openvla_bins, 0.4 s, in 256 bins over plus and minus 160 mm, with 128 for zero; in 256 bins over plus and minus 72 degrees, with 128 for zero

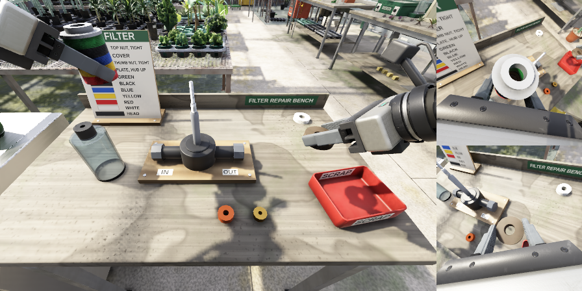R 197 -23 349, -41 12 91, 82 -40 42, 53. L -212 -136 320, 50 17 85, 71 48 -51, 54. Base. Head 0 43. Camera 391, 0 -73 -69

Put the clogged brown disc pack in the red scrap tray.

183 175 149 128 131 132 108 128 128 128 128 128 128 111 128 128 128 128 128
